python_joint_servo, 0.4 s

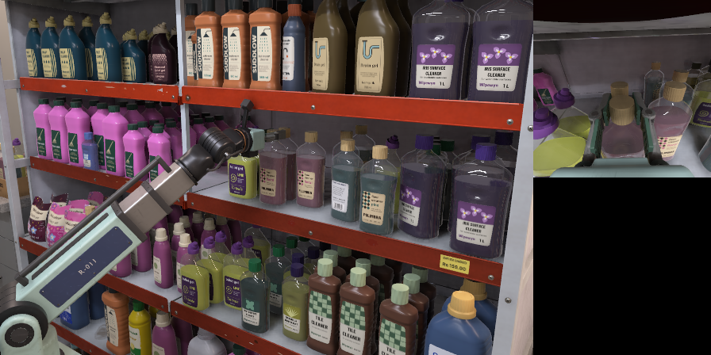R joints 28 126 65 65 37 -42 -29, 700 -241 1302, 100 -7 0, -7 -100 0, 32. Torso joints 467. Base. Camera -413 -1030 1530, 78 57 -25, 59 -81 0
arm.servo_j([0.489, 2.196, 0.065, 0.065, 0.649, -0.737, -0.514])
arm.gripper.move(0.032)
torso.move(0.467)
base.move(0.000, 0.000, 0.000)

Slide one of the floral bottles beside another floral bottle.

arm.servo_j([0.490, 2.193, 0.065, 0.065, 0.652, -0.737, -0.518])
arm.gripper.move(0.001)
